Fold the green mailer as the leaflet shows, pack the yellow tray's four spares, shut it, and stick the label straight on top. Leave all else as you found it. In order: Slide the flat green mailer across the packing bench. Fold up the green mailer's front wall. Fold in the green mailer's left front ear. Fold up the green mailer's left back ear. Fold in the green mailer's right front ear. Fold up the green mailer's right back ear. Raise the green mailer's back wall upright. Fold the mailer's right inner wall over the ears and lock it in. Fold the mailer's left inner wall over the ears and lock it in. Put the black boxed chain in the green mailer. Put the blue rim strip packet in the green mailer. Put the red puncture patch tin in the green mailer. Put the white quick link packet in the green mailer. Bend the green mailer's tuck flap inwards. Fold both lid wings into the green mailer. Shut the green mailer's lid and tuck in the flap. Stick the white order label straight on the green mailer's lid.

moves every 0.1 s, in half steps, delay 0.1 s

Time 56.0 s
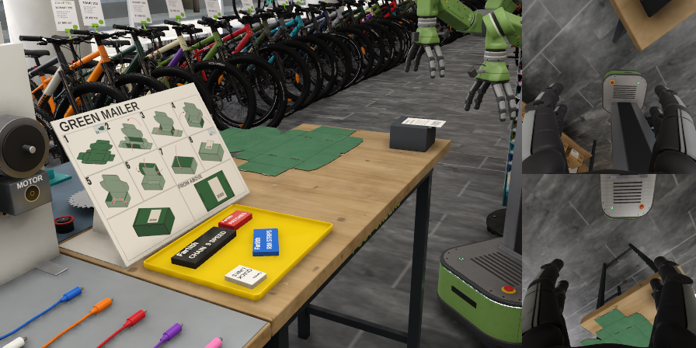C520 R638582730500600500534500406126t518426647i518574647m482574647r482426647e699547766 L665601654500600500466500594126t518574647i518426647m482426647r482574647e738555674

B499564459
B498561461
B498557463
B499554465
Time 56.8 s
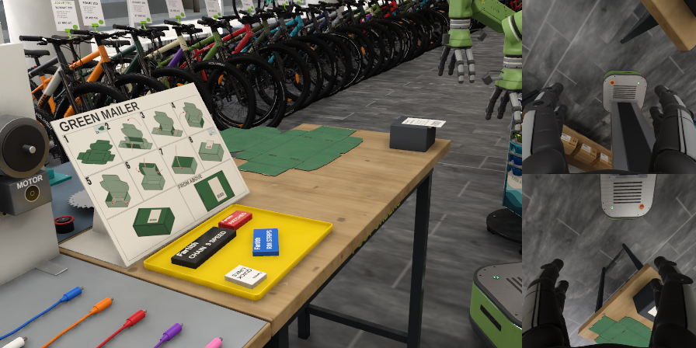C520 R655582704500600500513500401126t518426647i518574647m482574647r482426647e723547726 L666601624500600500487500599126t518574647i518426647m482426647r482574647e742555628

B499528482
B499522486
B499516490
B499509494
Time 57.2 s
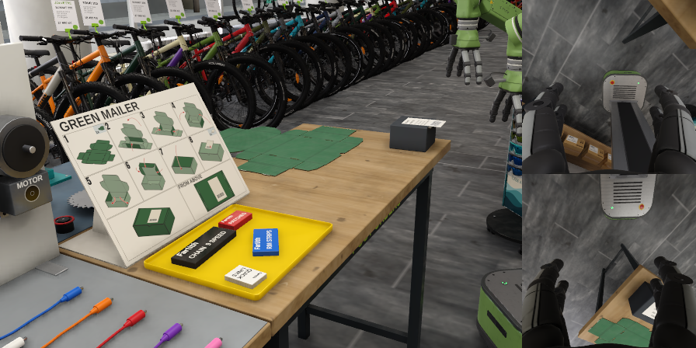C520 R659582698500600500508500400126t518426647i518574647m482574647r482426647e728547715 L666601617500600500492500600126t518574647i518426647m482426647r482574647e741555616

B500504497
B502504497
B504509495
B506516491
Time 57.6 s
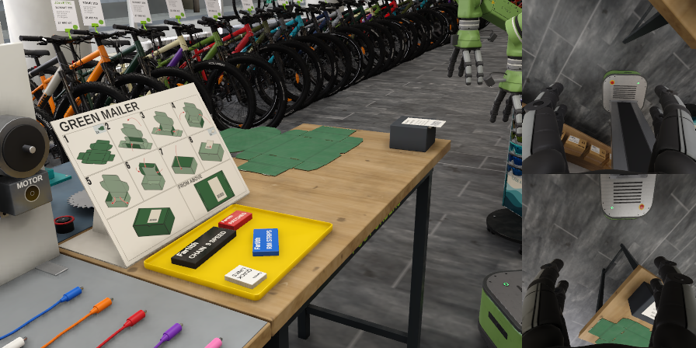C520 R659582697500600500507500400126t518426647i518574647m482574647r482426647e729547712 L665601616500600500493500600126t518574647i518426647m482426647r482574647e740555613

B509523487
B512529484
B515535481
B517540478
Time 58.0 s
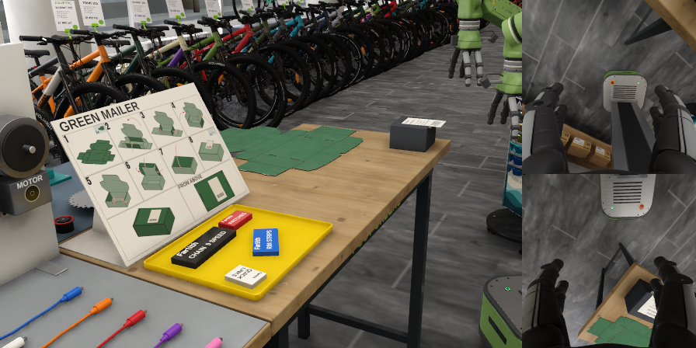C520 R657582690500600500503500400126t518426647i518574647m482574647r482426647e728547704 L660601609500600500497500600126t518574647i518426647m482426647r482574647e736555604

B519544474
B520548472
B523552470
B524556468
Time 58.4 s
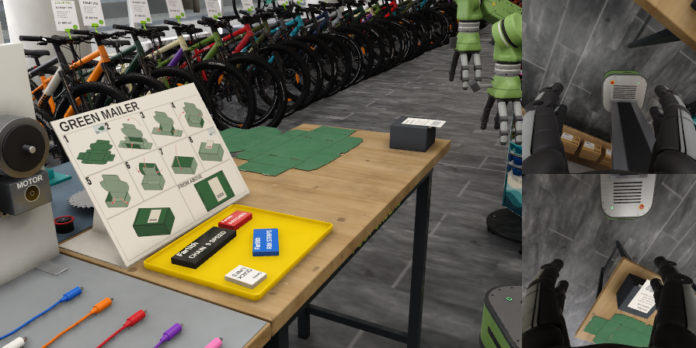C520 R652582678500600500495500400126t518426647i518574647m482574647r482426647e724547686 L649601596500600500505500600126t518574647i518426647m482426647r482574647e724555586

B526560465
B527563464
B529564463
B529565462
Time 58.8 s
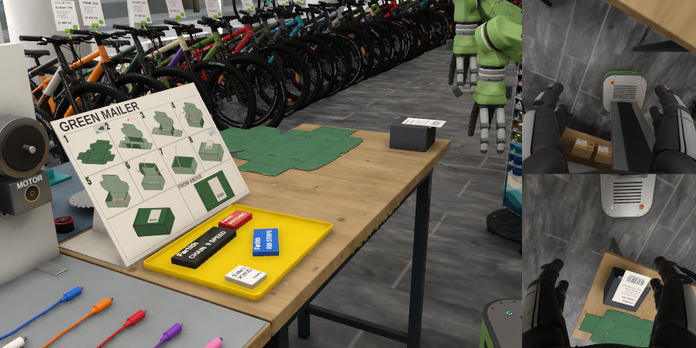C520 R644582661500600500485500401126t518426647i518574647m482574647r482426647e717547663 L632601581500600500515500599126t518574647i518426647m482426647r482574647e707555563

B529566461
B529567461
B530567462
B530566462
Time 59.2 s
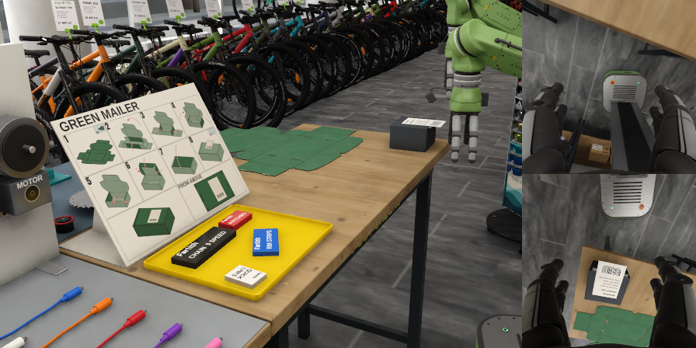C520 R633582644500600500474500404126t518426647i518574647m482574647r482426647e706547638 L612601566500600500527500596126t518574647i518426647m482426647r482574647e685555540

B529564463
B527563463
B526561465
B525558467
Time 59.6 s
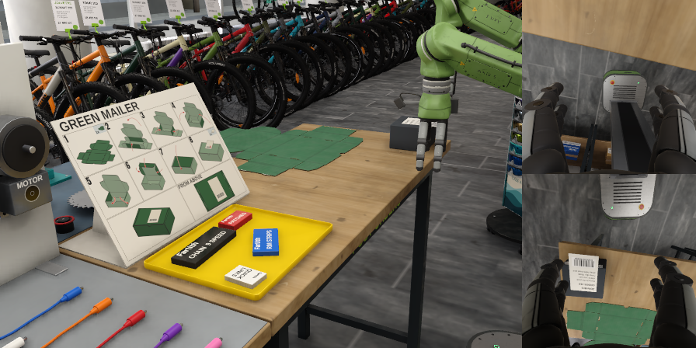C520 R621582629500600500463500407126t518426647i518574647m482574647r482426647e692547614 L591601553500600500537500593126t518574647i518426647m482426647r482574647e660555520

B524554469
B521550471
B519545474
B517540477
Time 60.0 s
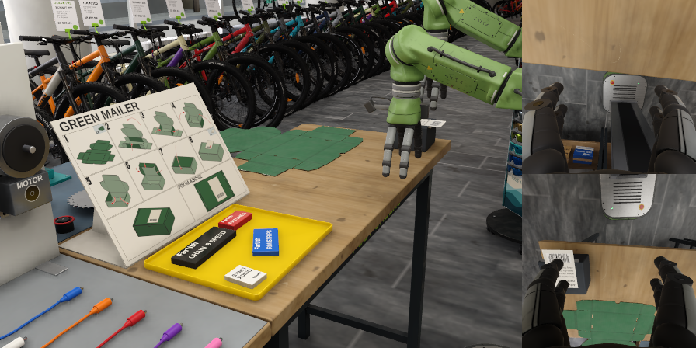C520 R609582617500600500455500411126t518426647i518574647m482574647r482426647e679547596 L573601545500600500545500589126t518574647i518426647m482426647r482574647e638555505

B515535480
B513530483
B510525486
B508518489
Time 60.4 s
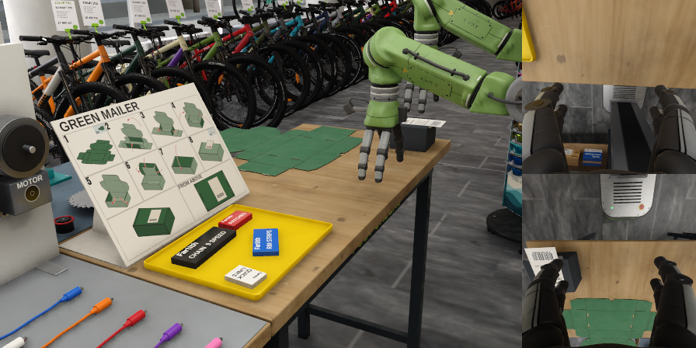C520 R601582611500600500450500414126t518426647i518574647m482574647r482426647e669547585 L561601541500600500551500586126t518574647i518426647m482426647r482574647e623555496

B505512493
B502506497
hold
hold
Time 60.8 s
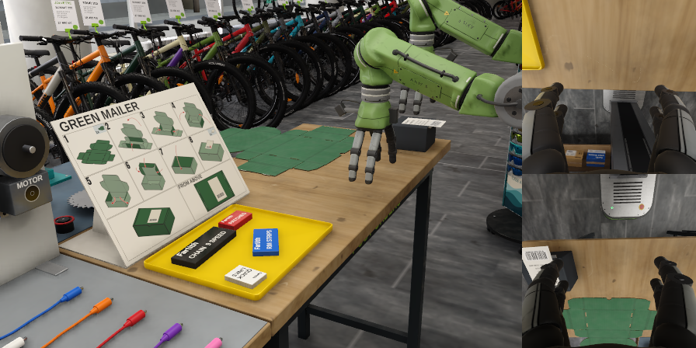C520 R599582609500600500448500414126t518426647i518574647m482574647r482426647e665547581 L557601539500600500552500585126t518574647i518426647m482426647r482574647e617555493

hold
hold
hold
hold
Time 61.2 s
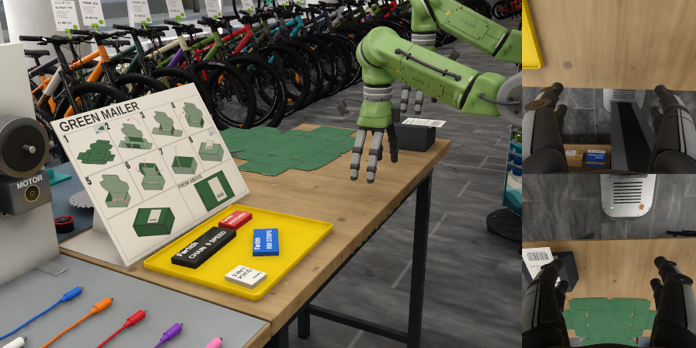C520 R600582609500600500448500414126t518426647i518574647m482574647r482426647e665547581 L558601540500600500552500585126t518574647i518426647m482426647r482574647e617555493

hold
hold
hold
hold
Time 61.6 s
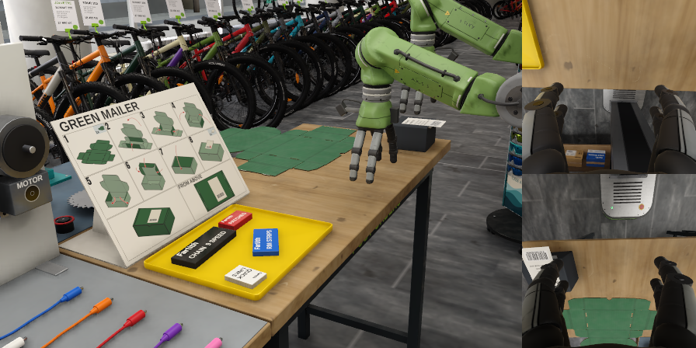C520 R599582609500600500448500414126t518426647i518574647m482574647r482426647e665547581 L558601539500600500552500585126t518574647i518426647m482426647r482574647e617555493

hold
hold
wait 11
R476504535506490500500 L493496538506484500500
R450508574513478501500 L483494579514466500500
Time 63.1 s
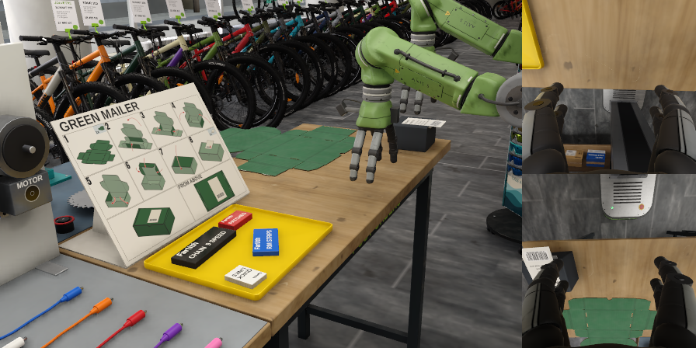C520 R599582610500600500449500414126t518426647i518574647m482574647r482426647e665547581 L558601540500600500551500586126t518574647i518426647m482426647r482574647e617555493

R430510599516470501500 L475492608518456498500
R421512611518466501500 L471492623523450497500
R419510616520466500500 L472490630524448496500
R420510615521466498500 L474488629525446494500
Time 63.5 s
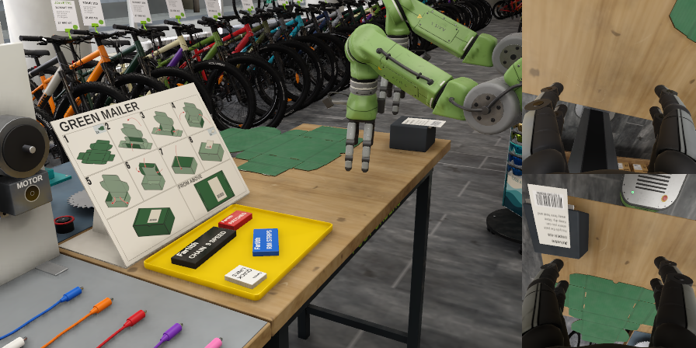C520 R584585631499599511469510405126t518426647i518574647m482574647r482426647e650550588 L552600564499599514520487597126t518574647i518426647m482426647r482574647e607560502

R421508614523466500500 L464488625525446491500
R423508612523466500500 L454488618527446490500
R423508615524466504500 L436488608528450500500
R421510614527464510500 L420490598527454513500
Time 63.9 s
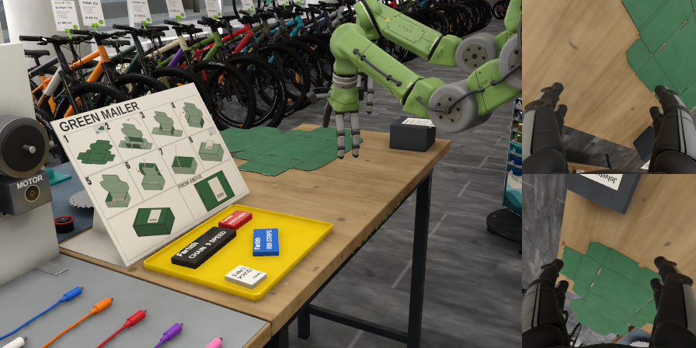C520 R567588656497597525494525403126t518426647i518574647m482574647r482426647e633550600 L543597591496596529480470594126t518574647i518426647m482426647r482574647e595563516

R423510612531464517500e469506537 L406490584527458521500e485502524
R424510614535466521500 L396490574528460522500
R426510612537466522500 L390492566528462520500
R423510612537466522500 L387492563530464521500
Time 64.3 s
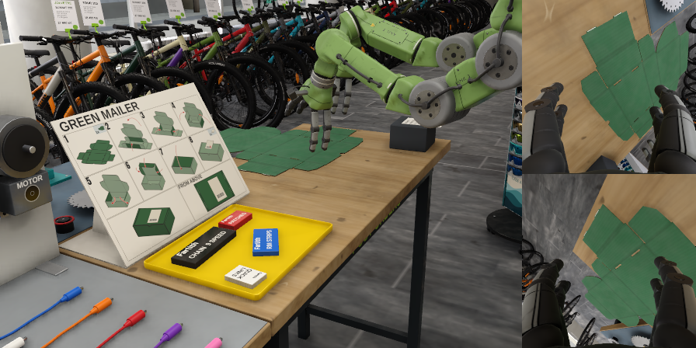C520 R550590682479588542514545412126t518426647i518574647m482574647r482426647e624551609 L522596609474587542460451577126t518574647i518426647m482426647r482574647e588563525

R421512614538466518500 L386494561531464520500
R423512612540468517500 L386494564533464518500
R433510599537472514500 L386492564534464517500
R445508581531476511500 L389492561535466515500
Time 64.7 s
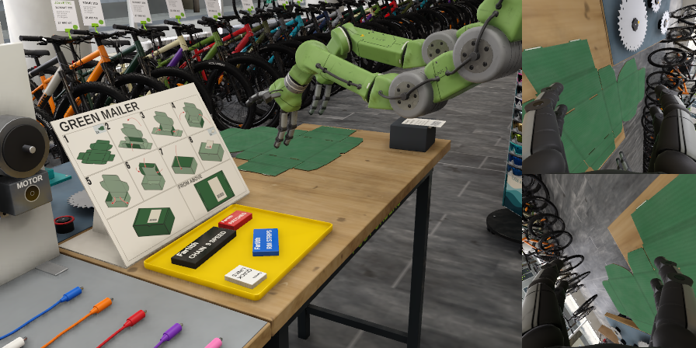C520 R532593706459572555527568431126t518426647i518574647m482574647r482426647e618549619 L497595624452573549450431552126t518574647i518426647m482426647r482574647e579560534

R469502545520486508500 L400492553533470513500
L418494543528476511500
L452494523518486507500
hold
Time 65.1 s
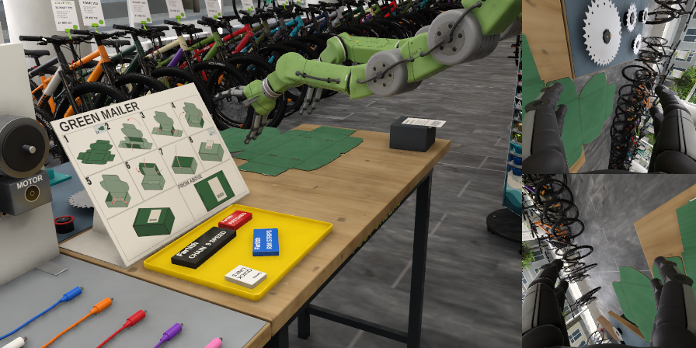C520 R526594715451564559529576442126t518426647i518574647m482574647r482426647e614545626 L476593636437558552448419526126t518574647i518426647m482426647r482574647e569550544

L499496493
hold
L500498497
hold
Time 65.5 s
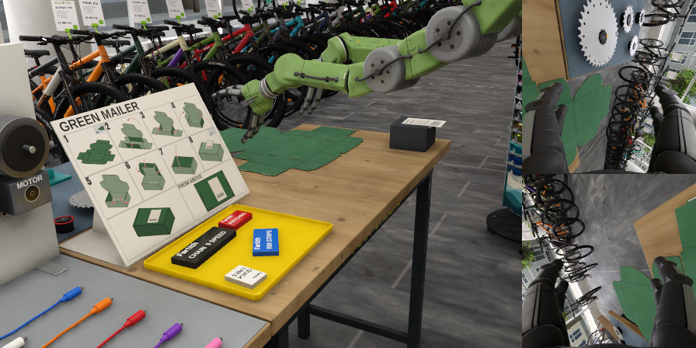C520 R526594715451564559529576442126t518426647i518574647m482574647r482426647e615546626 L476593636436556552448418525126t518574647i518426647m482426647r482574647e568549546

hold
hold
R503494494 L503496494
R504492493 L504494493
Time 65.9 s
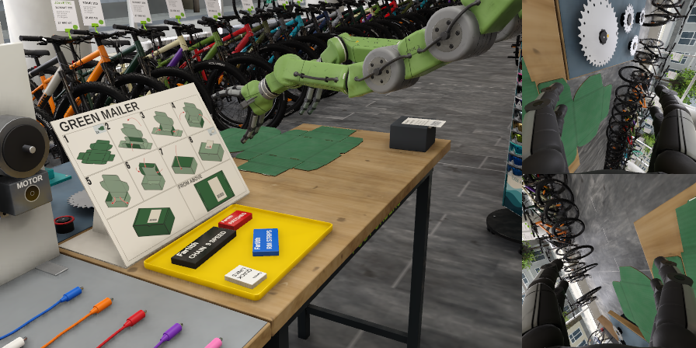C520 R526594715451564559529576442126t518426647i518574647m482574647r482426647e615546626 L475593636436556552448418525126t518574647i518426647m482426647r482574647e568549546

hold
hold
hold
R503502497 L501502496
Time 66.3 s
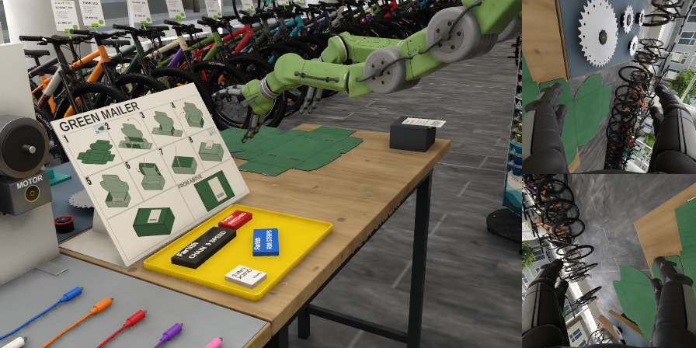C520 R527593714451564559529576442126t518426647i518574647m482574647r482426647e615546625 L476593635436556552448418525126t518574647i518426647m482426647r482574647e568549545

R503512497e497506503 L501512496e497512503
R503524497e496522504 L501526496e497528503
R501534496e496534504 L503534497e497534503
R500528497e496530504 L501526499e497528503
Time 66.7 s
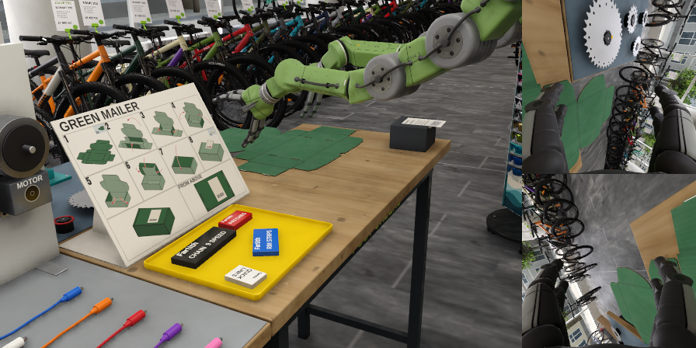C520 R527597714451564559529576442126t518426647i518574647m482574647r482426647e615549625 L476597635436556552448418525126t518574647i518426647m482426647r482574647e568552545

R500514497 L500514497
L501502496
hold
hold
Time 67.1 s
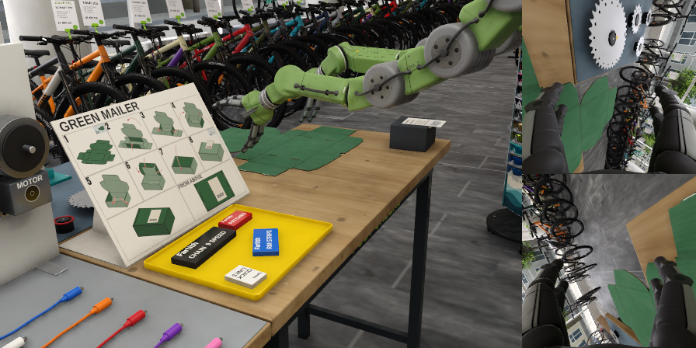C520 R526601715451564559529576442126t518426647i518574647m482574647r482426647e615553625 L476600635436556552448418525126t518574647i518426647m482426647r482574647e568557545

hold
R501516499499498499500 L501516499
R500532500 L501534501499500499500
R500536500499498499500 L501538501
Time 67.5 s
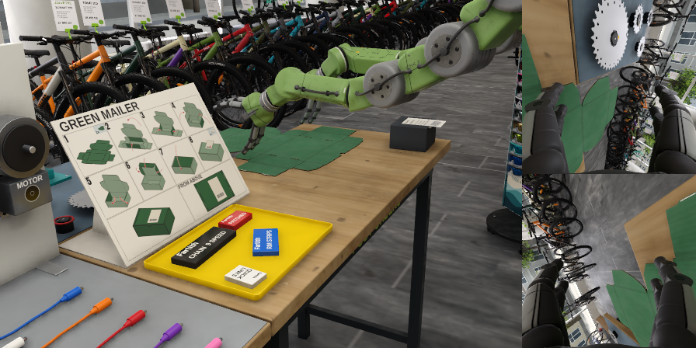C520 R527603715451564559530576442126t518426647i518574647m482574647r482426647e615553626 L476603635436557552448418525126t518574647i518426647m482426647r482574647e568557545

R500526497 L501528499
R501514496 L504516496
R503506494 L504508496
hold
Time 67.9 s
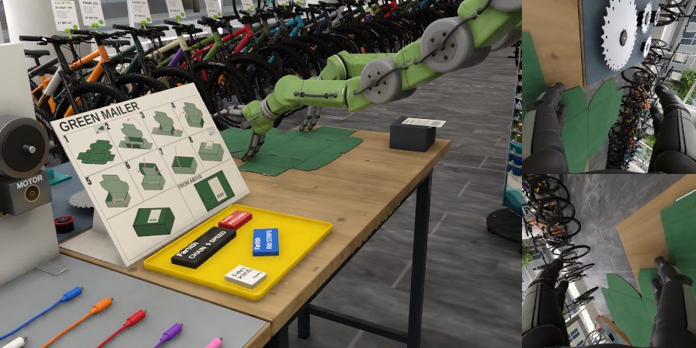C520 R526608715451565558530575442126t518426647i518573647m482574647r482426647e613552627 L476607636436557552448419525126t518574647i518429648m482427647r482574647e567555547

L501506496i500496499
Ri500503499 L501506496m500498499
Li500495498
Ri500504499 L503506494i500494497m500498499
R501500490496500499500i500504498 L503506486499500496500
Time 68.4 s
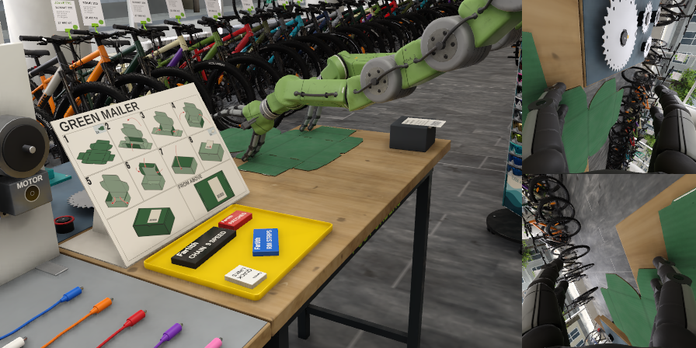C520 R526608715451565558530575441126t518426647i518572647m482574647r482426647e613552627 L476607636436557552447419525126t518574647i518429648m482427647r482574647e566554547

R501502482493498496500 L504506476494500489500i500493497m500497499
R503502472490496493500i500505498 L505510466489500483500i500492497
R503504466487494490500i500506498 L508510460487500479500i500491497
R503504460483492489500 L511514452484500476500
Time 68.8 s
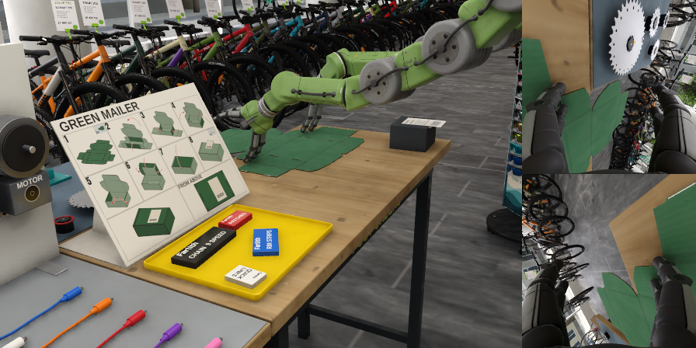C520 R527609711452570553534570438126t518426647i518572647m482574647r482426647e613551627 L476608632442565548441425529126t518574647i518429648m482426647r482574647e566555546

R503506455483492489500i500506498 L511516446483500475500i500491496m500499500
R501508448483486486500i500506497 L517518443483506475500i500490496
R498510442483482486500 L521518439484510476500m500501500
R497510438483480486500e491502497 L525514435490512485500i500490496
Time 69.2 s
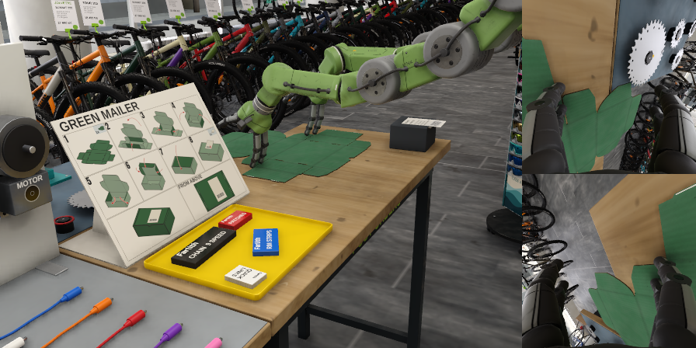C520 R527611701456581540547558433126t518426647i518574647m482574647r482426647e613550626 L479611622455579541430440539126t518574647i518428647m482425646r482574647e564554543

R497508435484478487500e493512493 L529512431496512493500i500491496
R497506432487478490500e499516487 L532510425499512499500
R497504429493478493500e499506493 L531508423499510499500i500492496e531558446
R497504426494478494500e503512477 L528508423499508499500i500492496
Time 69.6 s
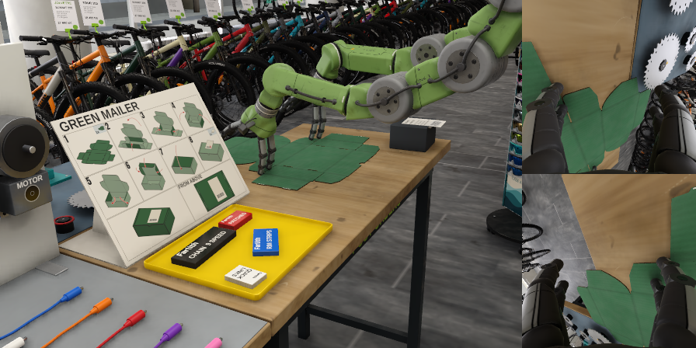C520 R526613687458588524562547437126t518426647i518577645m482574647r482426647e612552624 L485611608462583542431445547126t518574647i518426647m482426646r482574647e568562534

R494504426494480494500i500501500e503516475 L524508422500506500500
R495502428494482494500e501514476 L522508424500504500500e531536452
R498504431496484493500i500500501e501510476 L522508426501504499500i500494497e528536457
R502504435496488493500i500499501e501512476 L519508432
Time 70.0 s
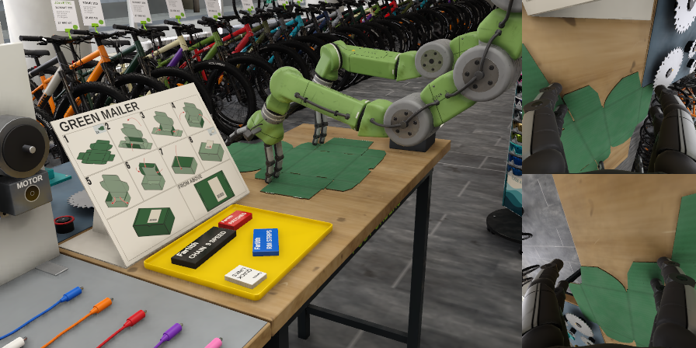C520 R525614671460590515572542445126t518426647i518577645m482574647r482426647e613555618 L489611592464583542432446549126t518574647i518424646m482426646r482574647e574571524

R505504438496490493500i500499501 L517508438500504500500i500494497
R511504443496492493500i500499500 L514508446
R515504448493494493500i500499500 L510508453500502500500
R518504453493494493500 L507508462500504500500i500493497
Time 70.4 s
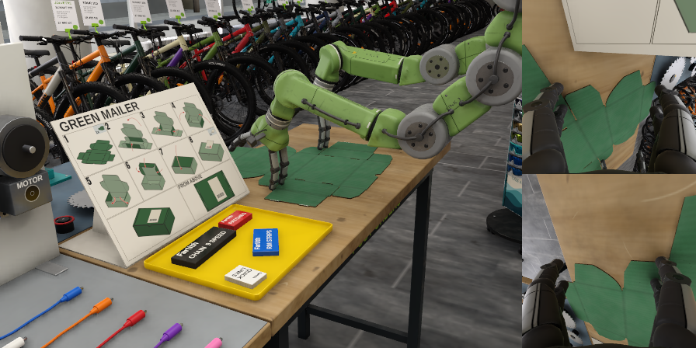C520 R527615659464593509578536449126t518426647i518574647m482574647r482426647e615558612 L492612581465583543433446551126t518574647i518426646m482426646r482574647e579575516

R518504459496494493500 L504508467
R515502467497496494500 L503508475
R513502476499496496500 L503506480
R507500484497498497500 L503506486
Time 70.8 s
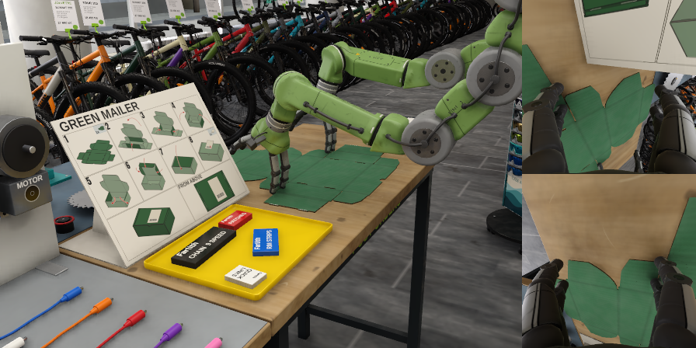C520 R530616651468595505582530451126t518426647i518574647m482574647r482426647e617560609 L492612575466584543433446552126t518574647i518427646m482426646r482574647e580578514

R503500491 L503506491500502500500
R501500496500500500500 Le500518500
Li500492497
hold
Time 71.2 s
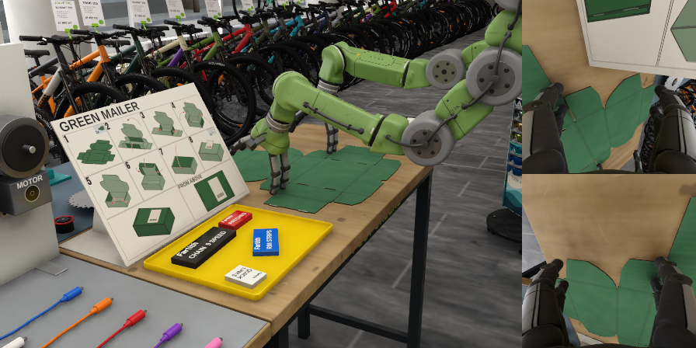C520 R531616649469595504582529452126t518426647i518574647m482574647r482426647e617560608 L492612574467584543433447552126t518574647i518426646m482426646r482574647e580578513

hold
L504506496
Li500492497
R500502500
Li500492497
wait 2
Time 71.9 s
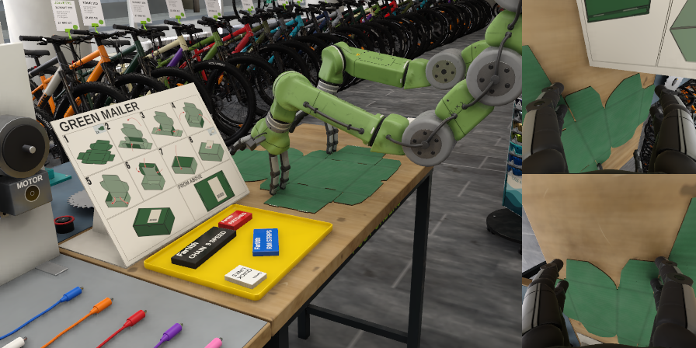C520 R531617650469595504582529452126t518426647i518574647m482574647r482426647e617560608 L492612574466584543434447552126t518574647i518426647m482426646r482574647e580578513

Le503508497 B496500500
Li500491496e503508497 B485501500
B470502500
R510500493 B456504500
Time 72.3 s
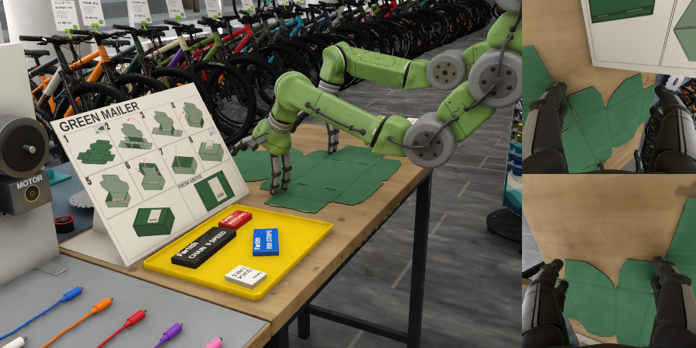C520 R533617648470595504583529452126t518426647i518570648m482574647r482426647e619560607 L494612573467584542434447553126t518574647i518431649m482426646r482574647e582579512

Ri500506497 Li500484493 B447504500
Ri500507497 Li500483493 B442505500
Ri500505498 B444504500
Ri500501500 Li500490495e500500500 B451504500
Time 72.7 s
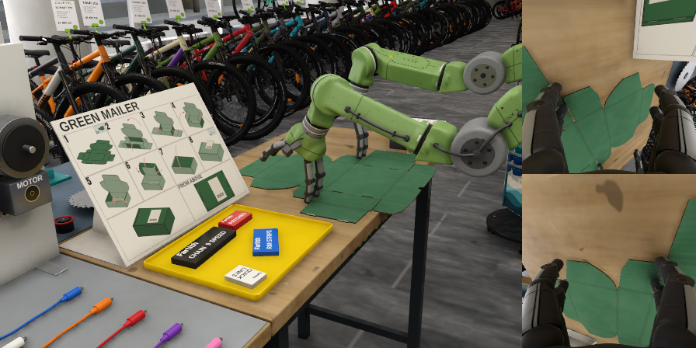C520 R553616633469595505583529452126t518426647i518575646m482574647r482426647e637561594 L515612558466584543434446553126t518574647i518422646m482426646r482574647e600579499

Ri500499501 Li500494496e500500500 B463503500
Li500497498 B477502500
Li500497498e504502499
Li500498499e504502499
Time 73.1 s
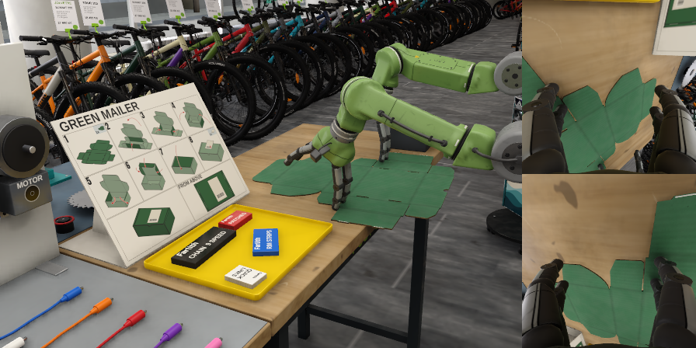C520 R565616625469595505582530452126t518426647i518573647m482574647r482426647e650561585 L526611549466584543434446552126t518574647i518421645m482426646r482574647e613579489

Li500499499e504502499
Li500502501e506504497
Ri500494502 Li500506503
Ri500492503 Li500509504e508506494
